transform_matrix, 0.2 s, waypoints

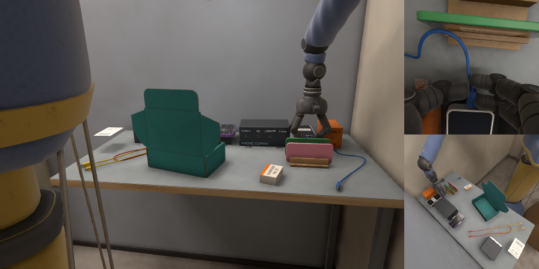R 302 -945 39, 0 1 -100, 52 85 1, 3, tips 0 -14 158, 15 6 160, -15 15 159. Base. Camera -479 -249 400, 90 -31 -31, -34 -94 -5
matrix: -0.852 0.523 0.002 0.302 0.523 0.852 0.007 -0.945 0.002 0.007 -1.000 0.039; gripper: 0.003; thumb: 0.000 -0.014 0.158; index: 0.015 0.006 0.160; middle: -0.015 0.015 0.159
base: 0.000 0.000 0.000

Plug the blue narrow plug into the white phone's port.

matrix: -0.852 0.523 -0.002 0.301 0.523 0.852 0.006 -0.945 0.005 0.004 -1.000 0.038; gripper: 0.000; thumb: 0.000 0.003 0.147; index: 0.015 -0.008 0.151; middle: -0.015 0.001 0.152
